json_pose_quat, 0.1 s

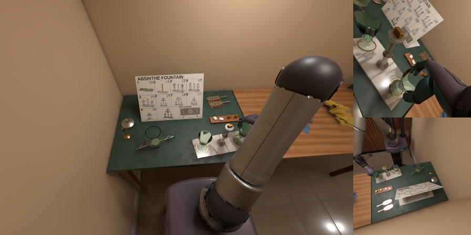R 405 -268 131, 0 1 -100, 86 50 0, 60, tips 15 9 124, 24 84 126, 6 84 126, -10 43 56, -22 42 51. Base. Camera 17 146 796, 61 -5 -79, -8 -100 0
{"arm": {"position": [0.405, -0.268, 0.131], "rotation": [0.001, -0.498, -0.867, -0.003], "gripper": 0.060, "thumb": [0.015, 0.009, 0.124], "index": [0.024, 0.084, 0.126], "middle": [0.006, 0.084, 0.126], "ring": [-0.010, 0.043, 0.056], "little": [-0.022, 0.042, 0.051]}, "base": [0.000, 0.000, 0.000]}

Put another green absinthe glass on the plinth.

{"arm": {"rotation": [0.000, -0.498, -0.867, -0.003], "gripper": 0.046, "thumb": [0.015, 0.010, 0.124], "middle": [0.006, 0.083, 0.125]}}
